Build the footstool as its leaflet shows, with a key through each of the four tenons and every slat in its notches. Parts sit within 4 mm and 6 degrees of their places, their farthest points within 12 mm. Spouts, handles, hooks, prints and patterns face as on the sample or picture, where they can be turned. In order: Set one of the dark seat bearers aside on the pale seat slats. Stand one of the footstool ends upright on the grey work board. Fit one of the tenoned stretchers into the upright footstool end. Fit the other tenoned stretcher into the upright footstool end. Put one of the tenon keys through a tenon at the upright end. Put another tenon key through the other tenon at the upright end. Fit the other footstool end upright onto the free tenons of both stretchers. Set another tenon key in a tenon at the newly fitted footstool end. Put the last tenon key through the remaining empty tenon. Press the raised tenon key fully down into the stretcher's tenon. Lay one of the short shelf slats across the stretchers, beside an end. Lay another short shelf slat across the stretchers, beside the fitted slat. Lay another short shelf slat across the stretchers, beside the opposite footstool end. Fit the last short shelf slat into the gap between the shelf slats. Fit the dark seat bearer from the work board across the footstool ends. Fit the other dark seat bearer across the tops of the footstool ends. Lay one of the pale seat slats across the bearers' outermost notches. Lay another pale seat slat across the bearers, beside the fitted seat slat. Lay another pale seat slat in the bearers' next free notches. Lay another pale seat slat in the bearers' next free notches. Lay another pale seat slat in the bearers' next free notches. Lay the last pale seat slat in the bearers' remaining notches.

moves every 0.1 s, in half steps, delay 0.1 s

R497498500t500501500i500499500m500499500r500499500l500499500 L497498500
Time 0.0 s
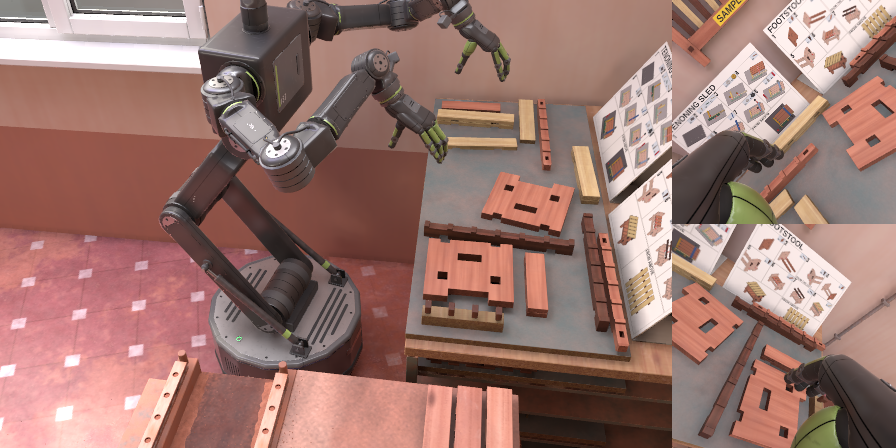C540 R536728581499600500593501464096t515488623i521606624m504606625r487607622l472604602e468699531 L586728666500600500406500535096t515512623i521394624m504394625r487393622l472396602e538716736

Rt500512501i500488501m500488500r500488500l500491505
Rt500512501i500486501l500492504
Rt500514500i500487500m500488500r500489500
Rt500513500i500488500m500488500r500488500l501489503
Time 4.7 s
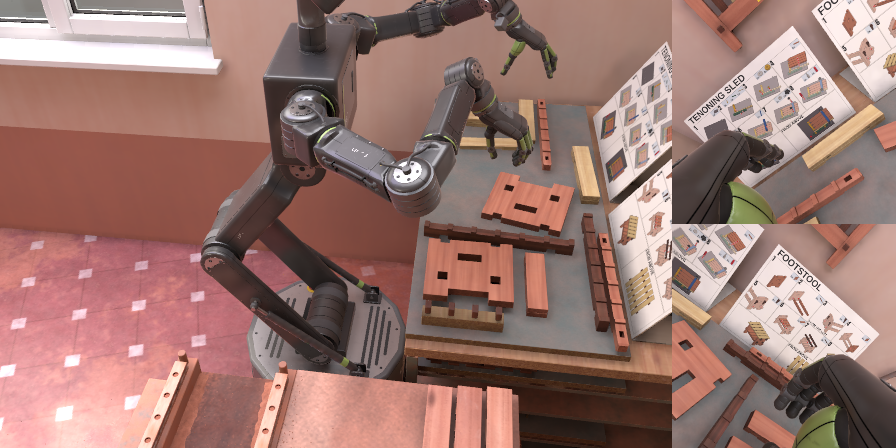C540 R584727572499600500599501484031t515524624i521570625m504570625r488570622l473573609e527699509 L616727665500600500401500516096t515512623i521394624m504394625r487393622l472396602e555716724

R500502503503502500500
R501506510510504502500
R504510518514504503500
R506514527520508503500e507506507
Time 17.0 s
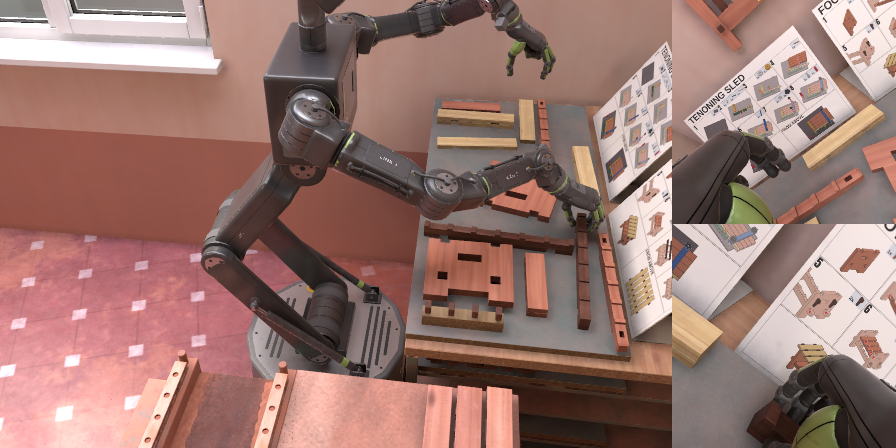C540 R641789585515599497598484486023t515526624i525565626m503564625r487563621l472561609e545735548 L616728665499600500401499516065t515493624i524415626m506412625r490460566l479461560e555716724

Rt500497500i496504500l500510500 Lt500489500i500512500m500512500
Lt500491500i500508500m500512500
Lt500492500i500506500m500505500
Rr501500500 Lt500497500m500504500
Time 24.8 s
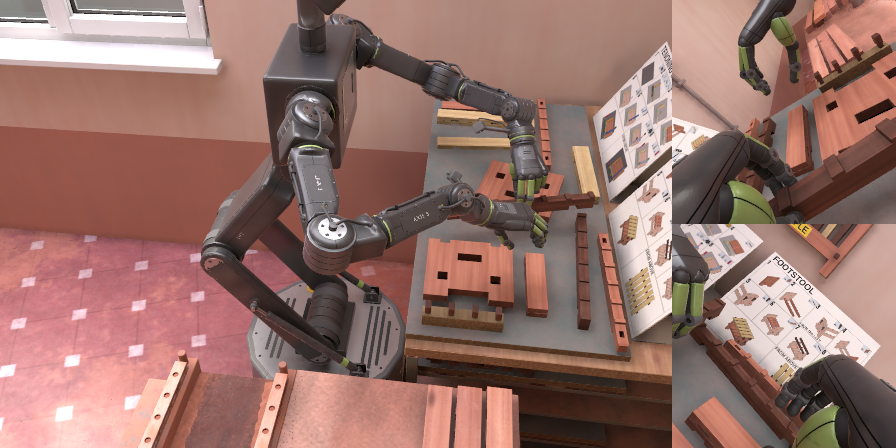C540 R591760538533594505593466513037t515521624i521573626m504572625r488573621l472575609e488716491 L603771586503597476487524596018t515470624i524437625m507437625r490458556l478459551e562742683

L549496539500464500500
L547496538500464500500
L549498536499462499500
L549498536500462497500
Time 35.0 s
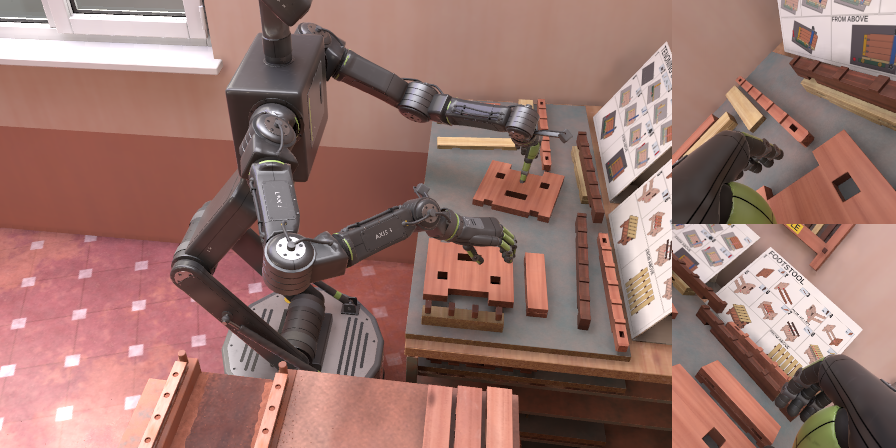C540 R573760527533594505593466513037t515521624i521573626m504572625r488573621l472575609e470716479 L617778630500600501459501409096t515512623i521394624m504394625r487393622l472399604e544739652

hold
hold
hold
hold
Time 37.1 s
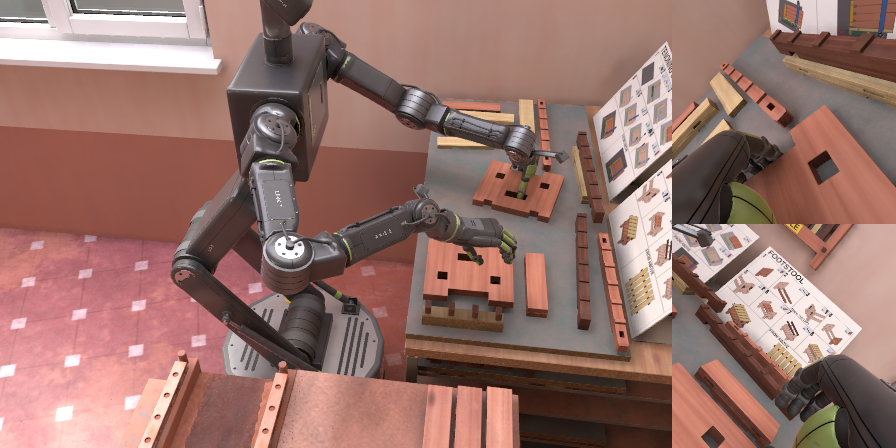C540 R572760526533594505593466513037t515521624i521573626m504572625r488573621l472575609e469716479 L616792628499600500458500409096t515510624i521400625m504398625r488398622l472403606e541743649

Lm500505500
Lt500489502i500509501m500502500r500503500l500499500
Lt501469503i500518502m500505500r500501500l500499500
Lt502453500i500525502m500510501r500504500
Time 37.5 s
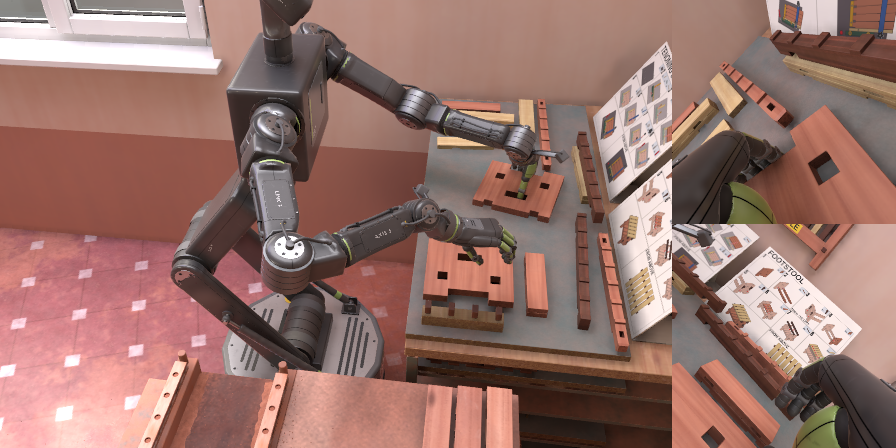C540 R572760526533594505593466513037t515521624i521573626m504572625r488573621l472575609e469716479 L616791628499600500458500409094t515509624i521400626m504400625r487400622l472404607e541743649

Lt502450498i499525502m500512501r500506501
Li499526502m500513501r500507501
Lt501453498
Li500527502m501514500
hold
L497496503
L499492501
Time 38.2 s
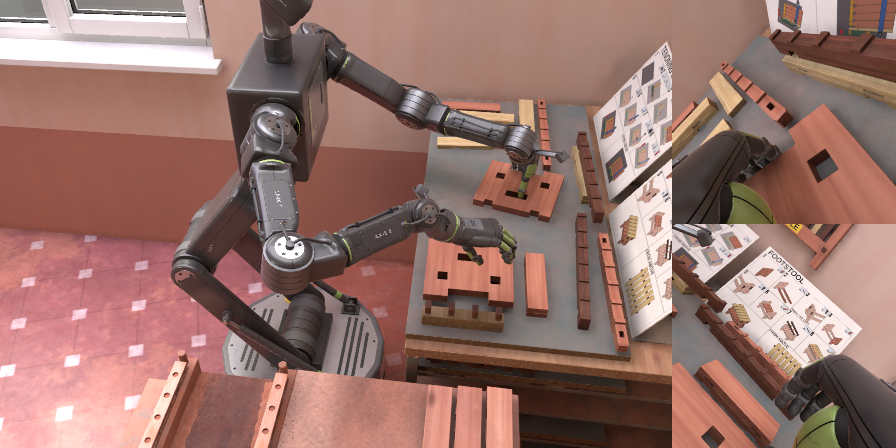C540 R572760526533594505593466513037t515521624i521573626m504572625r488573621l472575609e469716479 L616791628499600500458500409091t516505625i521400625m504400625r487399621l472405607e541743649

L499484501
L499470501
L496460501497500500500
L494454500494498503500
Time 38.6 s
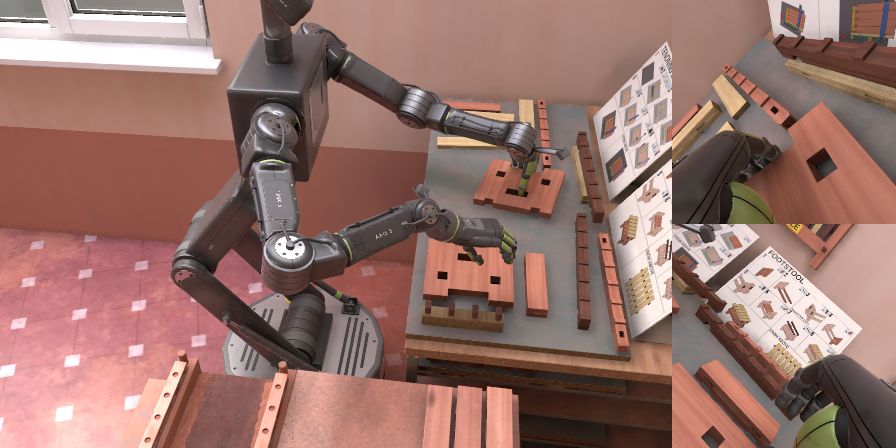C540 R573760526533594505593466513037t515521624i521573626m504572625r488573621l472575609e469716479 L616788628499600500458500409091t516505625i521400625m504399625r487399622l472405607e542742649

L492450497487496507500
L490454493479494509500
L486464491473494512500t499454498r501508501
L483472491469492513500
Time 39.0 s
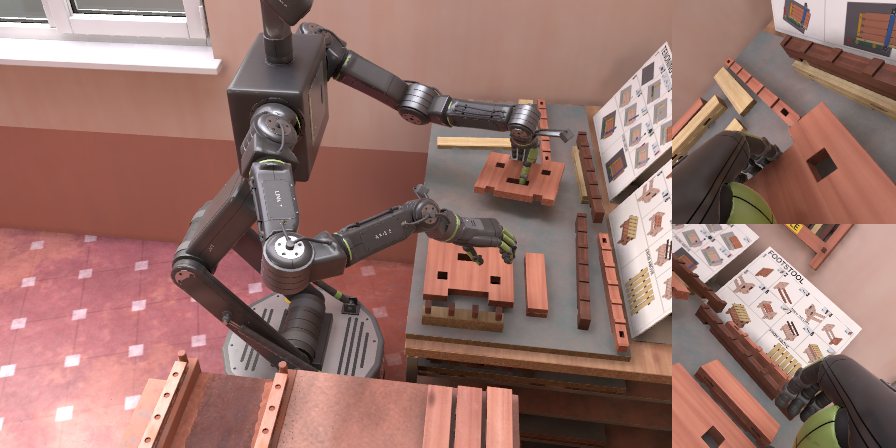C540 R572760526533594505593466513037t515521624i521573626m504572625r488573621l472575609e469716479 L614780626494599489462487408091t516505625i521400625m504399625r487399622l472405607e543740651

L482476490467490512500
L482478490467490512500e503498514
L483482488466492513500e505494523
L483482488464492512500e505498526
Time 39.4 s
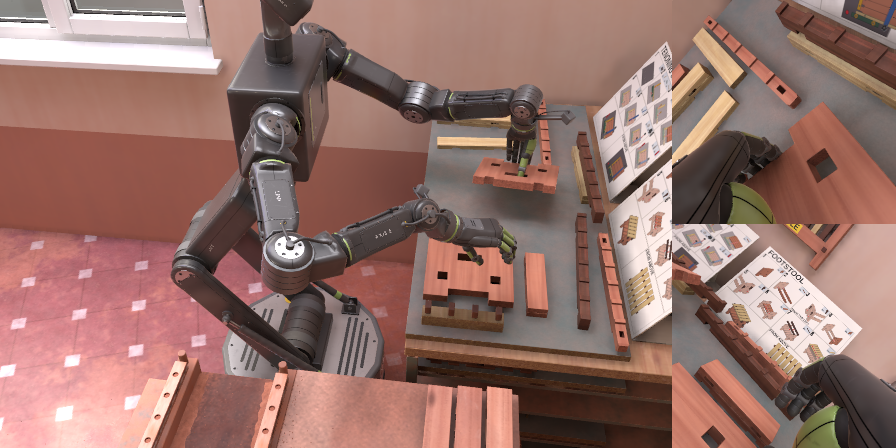C540 R572760526533594505593466513037t515521624i521573626m504572625r488573621l472575609e469716479 L610775622487593465471462412091t515505625i521400625m504399625r488399621l472405607e544741653

L482482490466492511500e501504524
L479482490466492511500e498506524
L480482488464490509500e497508525
L480486488464490509500e495512527
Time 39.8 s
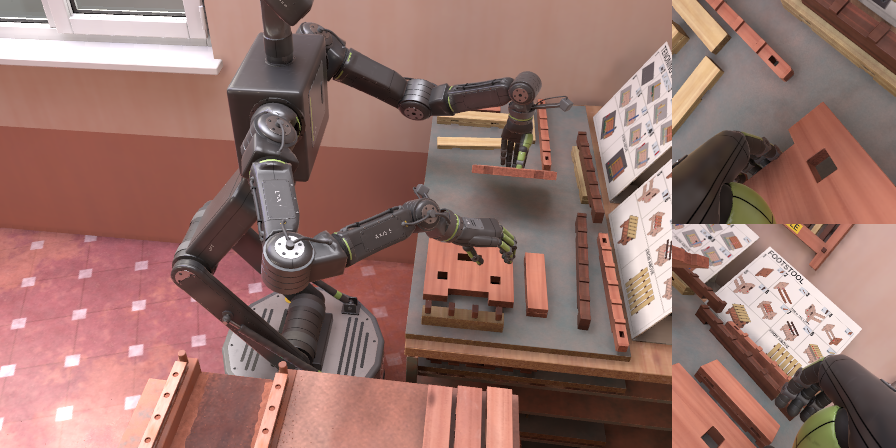C540 R572760526534594505593466513037t515521624i521573626m504572625r488573621l472575609e469716479 L606772618484579441480439423091t515505625i521400625m504399625r488399621l472405607e544742659

L482490490464492509500e494516528
L480490488464492509500e490518527
L480492488466492508500e487520527
L481492485465492506500e484522527
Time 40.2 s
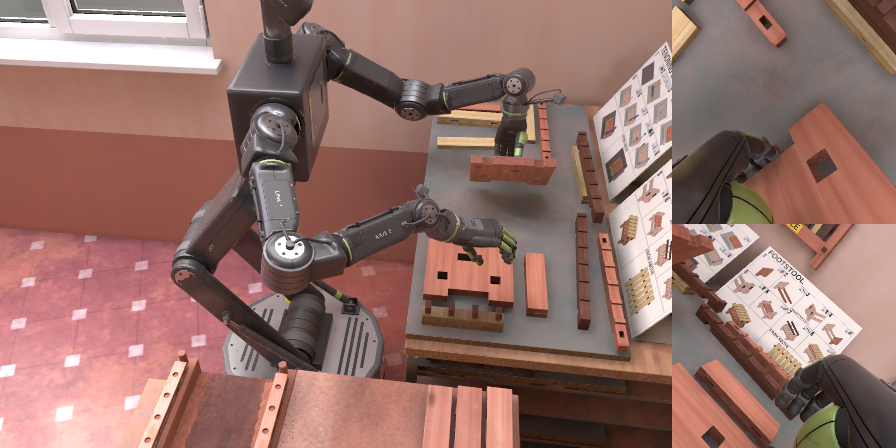C540 R572760526533594505593466513037t515521624i521573626m504572625r488573621l472575609e469716479 L603770614484560422489420441091t515505625i521399625m504399625r488399621l472405607e541746665

L481494485465492506500e480526528
L479496487465492506500e477530522
L479498487465490506500e471536514
L481498485463490505500
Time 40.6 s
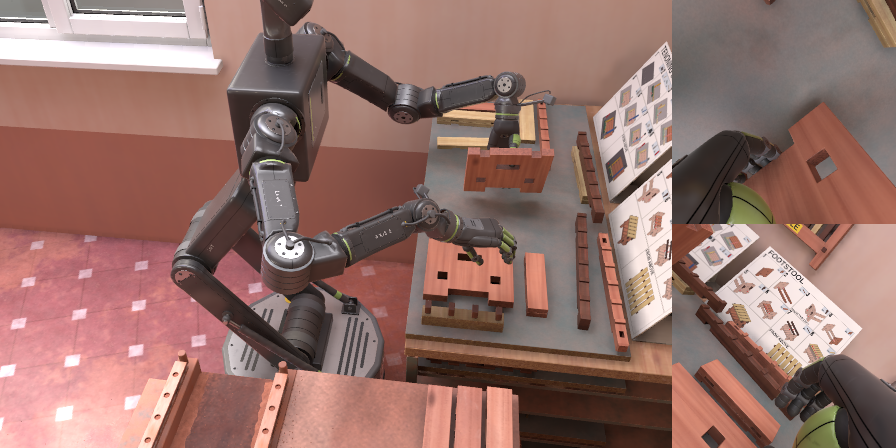C540 R572760526533594505593466513037t515521624i521573626m504572625r488573621l472575609e469716479 L599769610488537408496407463091t514505625i521399625m504399625r488399621l472405607e537752671

L479498484465492503500t501455498i499528502
L476500481466492502500e463534511
L468500472469492502500e462534512
L460500464474494502500e460534502
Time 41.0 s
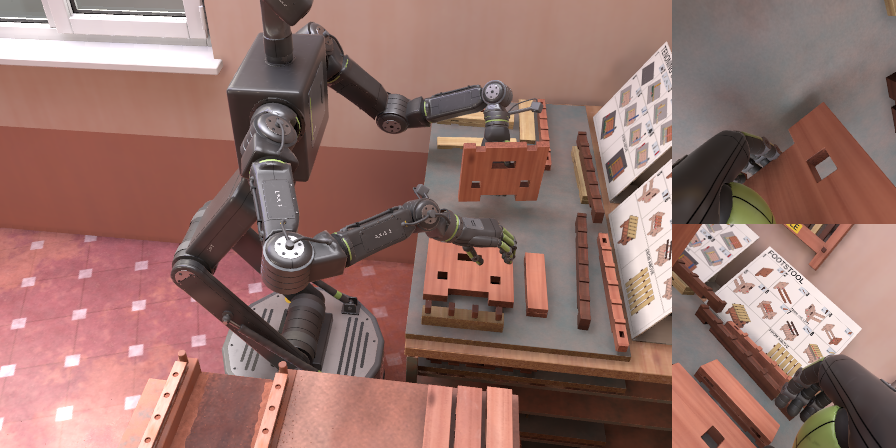C540 R572760526533594505593466513037t515521624i521573626m504572625r488573621l472575609e469716479 L595769605494512401500401488091t515505625i521399625m504399625r488399621l472405607e529761673

L453498454482496501500e466528502
L449500447490498501500e473522498
L456502454e480516497
L468502467e491506505
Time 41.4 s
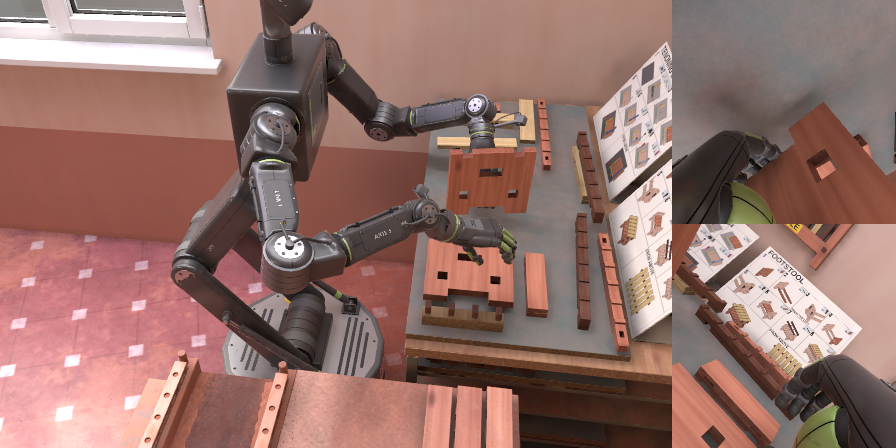C540 R572760526533594505593466513037t515521624i521573626m504572625r488573621l472575609e469716479 L585769594497501400501400499091t515505625i521399625m504399625r488399621l472405607e521767673

L482502484e500498511
Lt502456498m499515500r500510502
hold
hold
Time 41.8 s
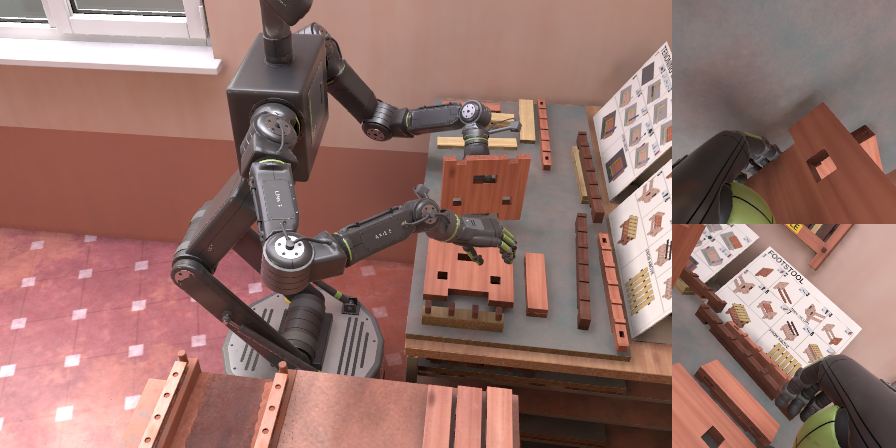C540 R572760526533594505593466513037t515521624i521573626m504572625r488573621l472575609e469716479 L582770591497501400501400499091t515505625i521399625m504399625r487399622l472405607e520768675

hold
L499500501
L499506501497502500500
L499514501497504500500
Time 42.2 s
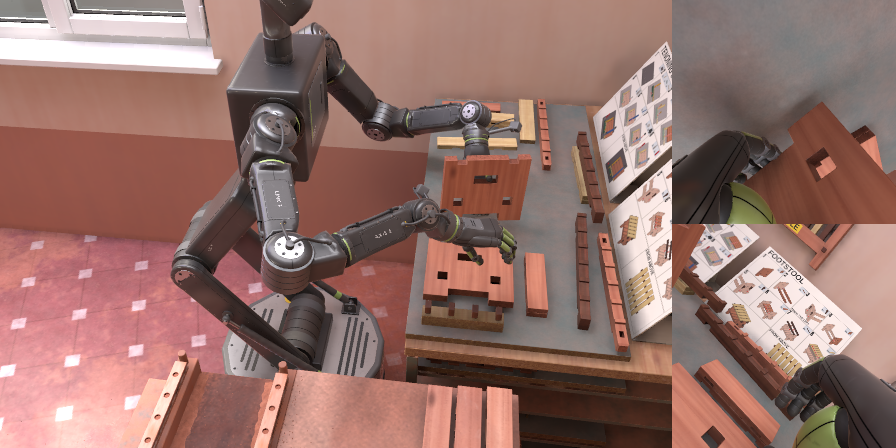C540 R572760526533594505593466513037t515521624i521573626m504572625r488573621l472575609e469716479 L582771591496501400501400499091t516505625i521399625m503399625r487399622l472405607e520768674

L499520501497504500500
L499520501497504500500
L499518501499504501500
L499512501t500457498r501509501
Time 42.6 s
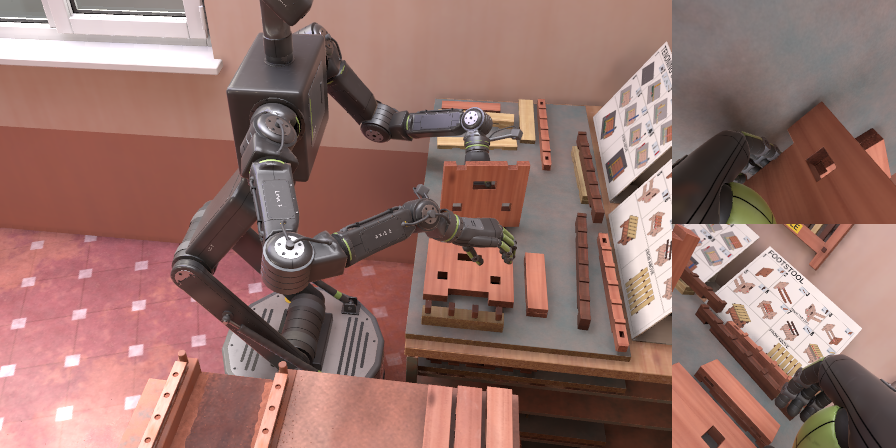C540 R572760526533594505593466513037t515521624i521573626m504572625r488573621l472575609e469716479 L582775591493499400501400501091t516505625i521399625m503399625r487399622l472405607e519769674

L499508501
L499504501
hold
L499498501
